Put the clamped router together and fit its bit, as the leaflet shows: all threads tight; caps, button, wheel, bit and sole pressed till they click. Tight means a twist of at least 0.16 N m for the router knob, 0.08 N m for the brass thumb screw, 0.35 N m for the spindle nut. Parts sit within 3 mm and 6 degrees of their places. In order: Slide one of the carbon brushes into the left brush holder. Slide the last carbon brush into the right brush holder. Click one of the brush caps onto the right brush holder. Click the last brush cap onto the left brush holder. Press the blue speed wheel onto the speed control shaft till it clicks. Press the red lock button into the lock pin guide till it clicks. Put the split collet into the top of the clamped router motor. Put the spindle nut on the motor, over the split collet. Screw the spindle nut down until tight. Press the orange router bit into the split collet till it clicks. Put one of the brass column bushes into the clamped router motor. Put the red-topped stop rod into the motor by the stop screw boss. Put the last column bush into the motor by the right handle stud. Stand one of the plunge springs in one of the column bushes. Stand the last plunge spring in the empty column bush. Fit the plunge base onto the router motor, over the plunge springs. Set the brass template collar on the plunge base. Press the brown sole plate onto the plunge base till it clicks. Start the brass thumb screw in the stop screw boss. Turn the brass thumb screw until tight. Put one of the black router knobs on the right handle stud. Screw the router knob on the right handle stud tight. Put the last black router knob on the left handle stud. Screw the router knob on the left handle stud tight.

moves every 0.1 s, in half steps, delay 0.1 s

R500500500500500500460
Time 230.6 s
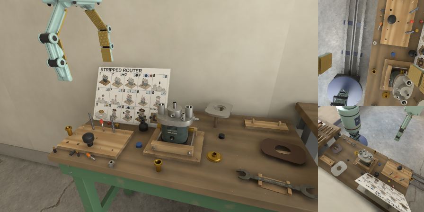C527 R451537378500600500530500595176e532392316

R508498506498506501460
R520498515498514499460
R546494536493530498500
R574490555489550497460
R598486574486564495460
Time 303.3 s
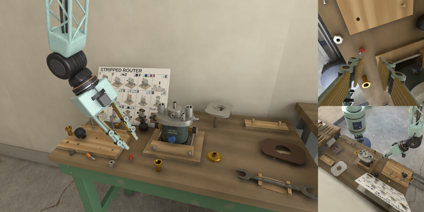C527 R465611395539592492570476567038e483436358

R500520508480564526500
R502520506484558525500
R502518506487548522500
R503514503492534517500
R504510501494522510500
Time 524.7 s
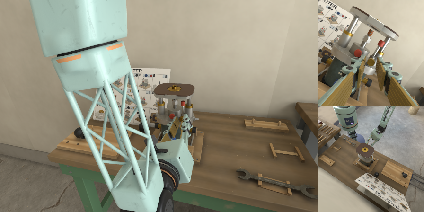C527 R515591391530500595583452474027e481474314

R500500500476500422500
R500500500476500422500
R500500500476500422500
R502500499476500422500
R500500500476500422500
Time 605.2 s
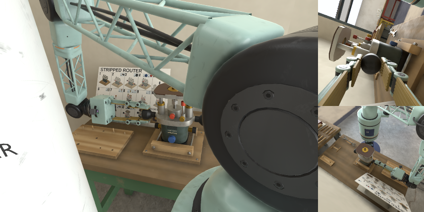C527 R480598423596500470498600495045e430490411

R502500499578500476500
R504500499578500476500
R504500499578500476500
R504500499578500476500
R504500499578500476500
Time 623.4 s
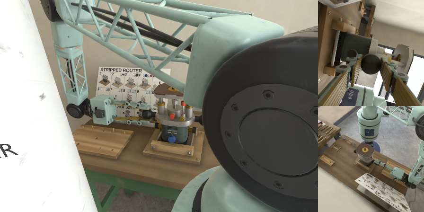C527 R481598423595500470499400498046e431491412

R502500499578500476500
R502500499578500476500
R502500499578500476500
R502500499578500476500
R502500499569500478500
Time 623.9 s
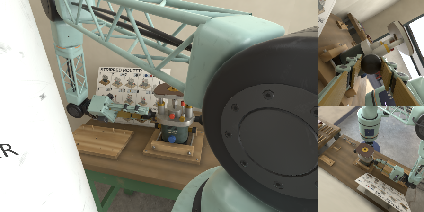C527 R481598423595500470478429433046e431490412

R502500499540500488500
hold
hold
R502500499498500501510
hold
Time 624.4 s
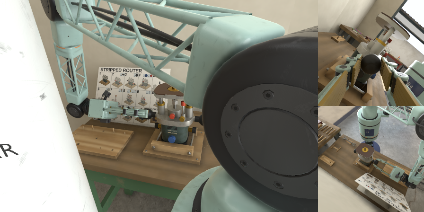C527 R481598423595500470474450417046e431490412

hold
R500500500492500502500
R498500501466500511500
R498500501437500520500
R500500500422500524500
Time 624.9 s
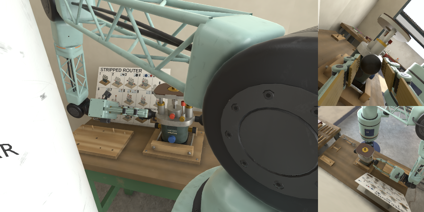C527 R481598423595500470477436427056e431490412

R500500500420500525500
R500500500422500524500
R500500500424500524500
R500500500422500524500
R500500500422500524500
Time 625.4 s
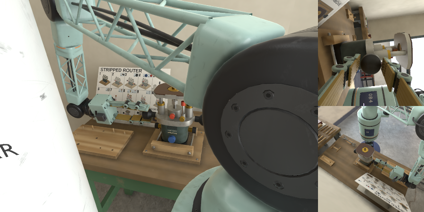C527 R481598423595500470499400497056e431491412

R500500500422500524500
R500500500422500524500
R500500500422500524500
R500500500422500524500
R500500500422500524500
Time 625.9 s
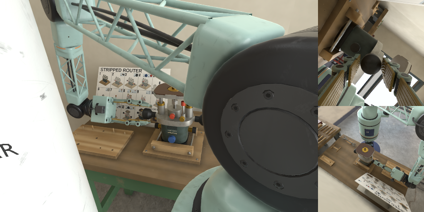C527 R481598423595500470520426564056e431491412

R500500500424500524500
R500498500424500524500
R500500500422500524500
R500500500422500524500
R500500500422500524500
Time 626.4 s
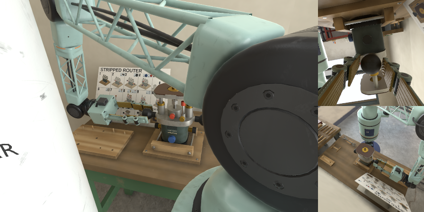C527 R481598423595499470530491595056e431491412

R500500500422500524500
R500500500422500524500
R500500500422500524500
R500500500422500524500
R500500500422500524500
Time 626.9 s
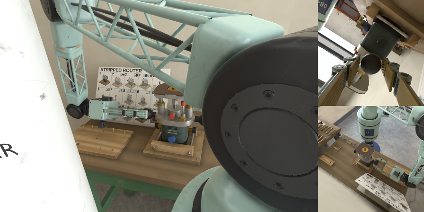C527 R481598423595499470525557579056e431491411

R500500500424500524500
R500500500424500524500
R500500500422500524500
R500500500422500524500
R500500500422500526500
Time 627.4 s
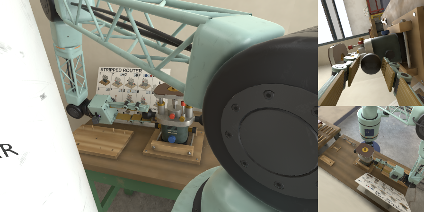C527 R481598423596500471504599513056e431490411

R500500500422500526500
R500500500422500524500
R500500500424500524500
R500500500424500524500
R500500500422500524500
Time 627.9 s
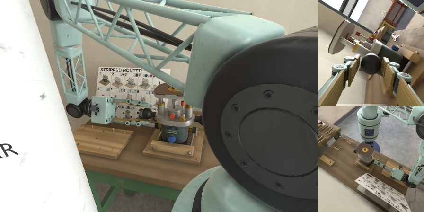C527 R481598423596500470484586451056e431490411

R500502500422500524485
R500500500442500517500
R500500500473500509500
R500500500
hold
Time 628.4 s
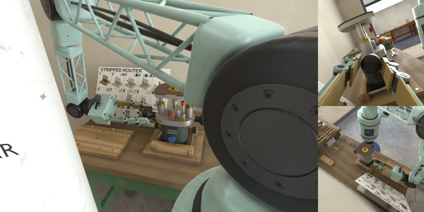C527 R481598423595500470474550417046e431490411

R500500500523500492500
R500500500553500482492
R500500500575500477500
R502500499580500475504
R502500499578500476500
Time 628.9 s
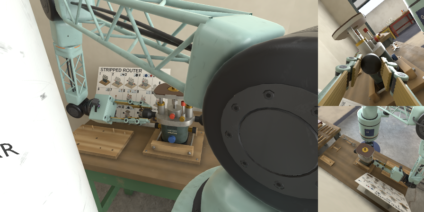C527 R481598423596500470482581444046e431490411

R502500499578500476500
R500500500578500476500
R500500500578500476500
R502500499578500476500
R502500499578500476500
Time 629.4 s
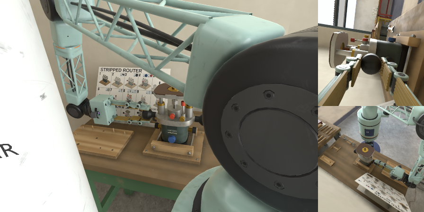C527 R481598423596500470504599513046e431490411

R502500499578500476500
R502500499576500476500
R502500499576500476500
R502500499578500476500
R502500499578500476500
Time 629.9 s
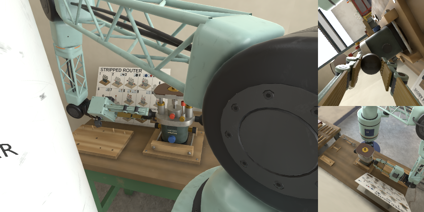C527 R481598423595500470523563574046e431490411

R502500499578500476500
R502500499578500476500
R502500499578500476500
R502500499578500476500
R502500499578500476500
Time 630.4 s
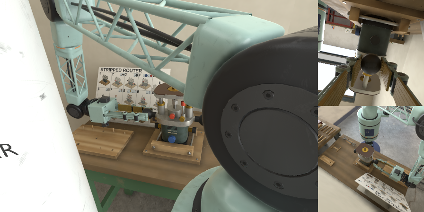C527 R481598423595500470529484594046e431491412

R502500499578500476500
R502500499578500476500
R502500499576500476500
R502500499576500476500
R502500499578500476500
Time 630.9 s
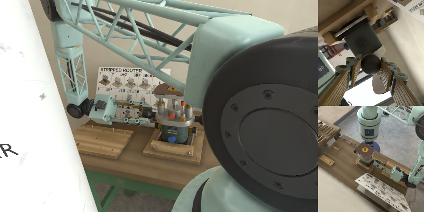C527 R481598423595500470518421559046e431491412

R502500499578500476500
R502500499578500476500
R502500499578500476500
R502500499578500476500
R502500499578500476500
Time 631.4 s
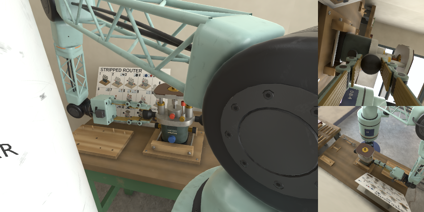C527 R481598423595500470497401490046e431490412

R502500499578500476500
R502500499578500476500
R502500499578500476500
R502500499578500476500
R502500499569500478500
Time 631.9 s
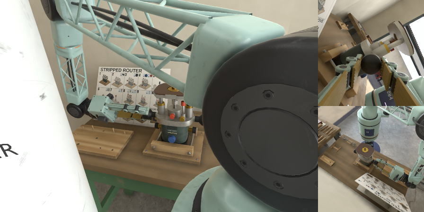C527 R481598423595500470479429433046e431490412

R502500499540500488500
hold
hold
R502500499498500501510
hold
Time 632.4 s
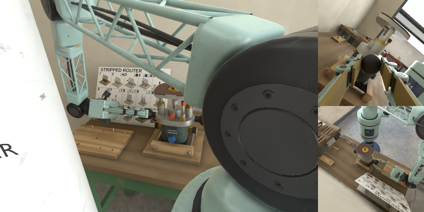C527 R481598423595500470474450417046e431490412

hold
R500500500494500502500
R498500501466500511500
R498500501437500520500
R500500500422500524500
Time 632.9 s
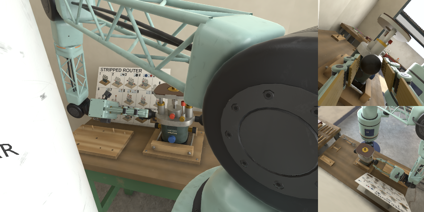C527 R481598423595500470477436427056e431490412

R500500500420500525500
R500500500422500524500
R500500500422500524500
R500500500422500524500
R500500500422500524500
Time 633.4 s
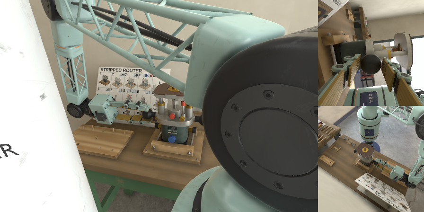C527 R481598423595500470497401490056e431490412

R500500500422500524500
R500500500422500524500
R500500500424500524500
R500500500424500524500
R500500500422500524500
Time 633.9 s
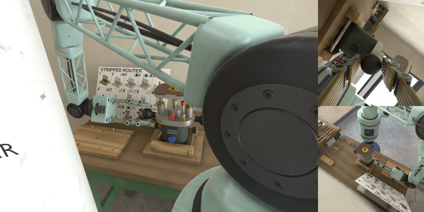C527 R481598423595500470518420558056e431490412

R500500500422500524500
R500500500422500524500
R500500500422500524500
R500500500424500524500
R500500500424500524500
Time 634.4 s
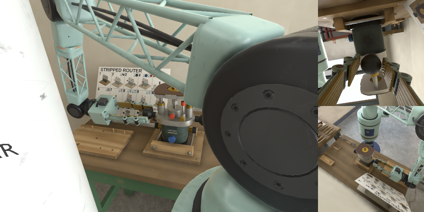C527 R481598423595500470530484594056e431491412

R500500500422500524500
R500500500422500524500
R500500500422500524500
R500500500422500524500
R500500500422500524500
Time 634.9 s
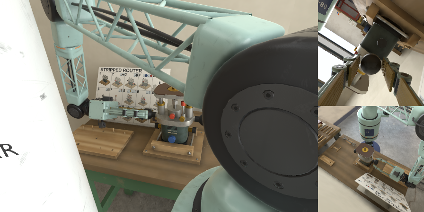C527 R481598423595499470525556579056e431491412

R500498500422500526500
R500500500422500526500
R500500500424500524500
R500502500424500524500
R500500500422500524500
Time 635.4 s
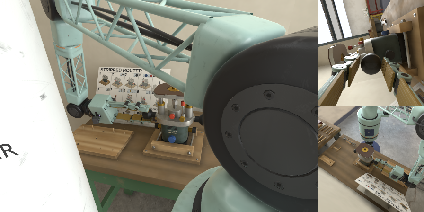C527 R481598423595500470507598520056e431490412

R500498500422500524500
R500500500422500524500
R500500500422500524500
R500500500422500524500
R500500500424500526500
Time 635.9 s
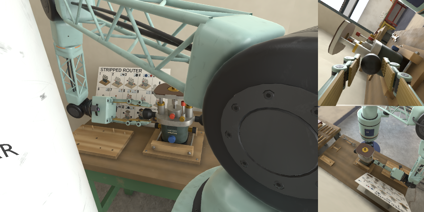C527 R481598423595500470485585450056e431490412

R500500500424500526485
R500500500443500519500
R500500500473500507500
hold
hold
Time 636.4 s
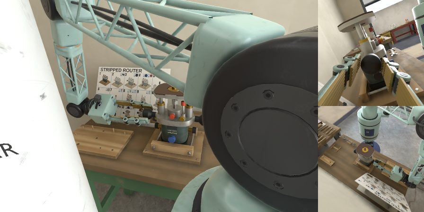C527 R481598423595500470474550417047e431490412

R500500500521500494500
R500500500554500484500
R500500500575500477492
R500500500580500475500
R500500500580500475500
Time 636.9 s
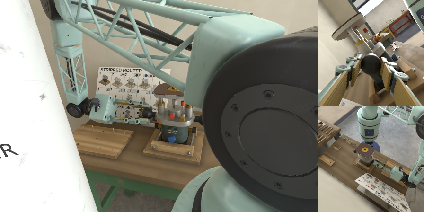C527 R481598422595500470482581444046e431490411

R502500501580500475504
R502500501580500475500
R501500502580500475500
R501500502580500475500
R501500502580500475500
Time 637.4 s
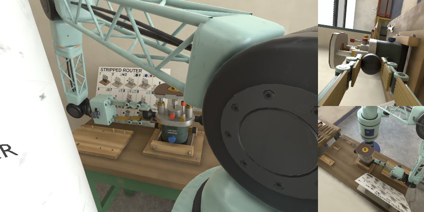C527 R481598422596500470506597522046e431490411

R502500501580500475500
R502498501580500475500
R502498501580500475500
R502498499580500475500
R502498499580500475500
